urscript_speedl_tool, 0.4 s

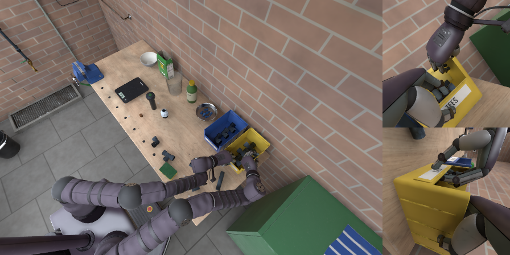R 361 1023 362, 66 50 56, -64 0 77, 0, tips 15 35 139, 21 47 140, 3 47 140, -13 47 136, -27 45 121. L 222 1071 352, 42 89 17, -83 45 -33, 0, tips 17 -36 139, 23 -51 142, 5 -46 139, -13 -43 136, -27 -45 121. Camera 2000, -1 88 48, 100 1 0

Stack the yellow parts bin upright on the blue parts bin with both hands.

speedl(in_tool([-0.011, 0.000, -0.007, 0.00, 0.00, 0.00]), a=5) # right
rq_move(255) # right
set_thumb([0.000, 0.000, 0.000]) # right
set_index([0.000, 0.000, 0.000]) # right
set_middle([0.001, -0.002, 0.003]) # right
set_ring([0.000, 0.000, 0.000]) # right
set_little([0.000, 0.000, 0.000]) # right
speedl(in_tool([-0.001, -0.005, -0.012, 0.00, 0.00, 0.00]), a=5) # left
rq_move(255) # left
set_thumb([0.000, 0.000, 0.000]) # left
set_index([0.000, 0.000, 0.000]) # left
set_middle([0.000, 0.000, 0.000]) # left
set_ring([0.000, 0.000, 0.000]) # left
set_little([0.000, 0.000, 0.000]) # left
